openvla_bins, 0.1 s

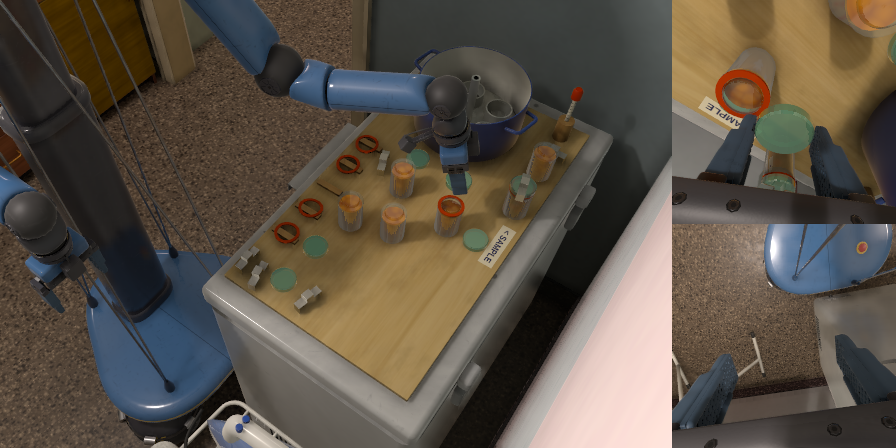R -480 114 1203, 1 57 82, 59 -66 46, 94. L 250 -95 1307, 25 57 78, 10 -82 57, 52. Base. Camera 2000, -1 -57 -82

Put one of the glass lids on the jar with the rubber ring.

128 128 128 128 128 128 255 124 135 122 128 134 135 116 128 128 128
